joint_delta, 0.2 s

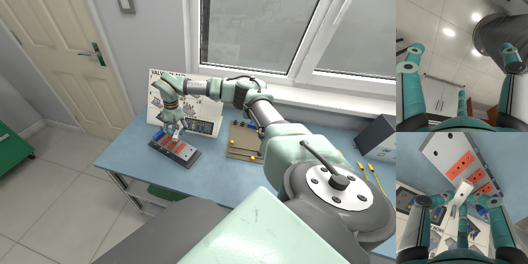R joints 78 42 -82 85 -134 108 149, 553 -276 872, 0 0 -100, 78 63 0, 21, tips 0 -25 147, 14 9 145, -11 9 145. L joints -12 121 28 132 -88 96 -69, 310 330 1097, 0 0 -100, 0 -100 0, 142, tips 0 82 147, 71 -41 147, -71 -41 147. Torso joints 355. Base. Head -38 46. Camera 89 -49 1391, 55 -43 -72, -61 -79 0

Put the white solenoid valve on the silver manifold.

R493427525416472520647486t500507497i498497499m502495498 L501500500501500500500500 B500500500
